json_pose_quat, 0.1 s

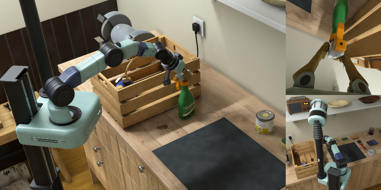R 406 412 205, 28 53 -80, -88 47 0, 23. Camera 782 -1203 1254, -27 78 -56, 96 26 -11
{"arm": {"position": [0.406, 0.412, 0.205], "rotation": [0.271, -0.487, 0.814, 0.161], "gripper": 0.023}}

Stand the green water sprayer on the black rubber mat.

{"arm": {"position": [0.406, 0.412, 0.208], "gripper": 0.000}}
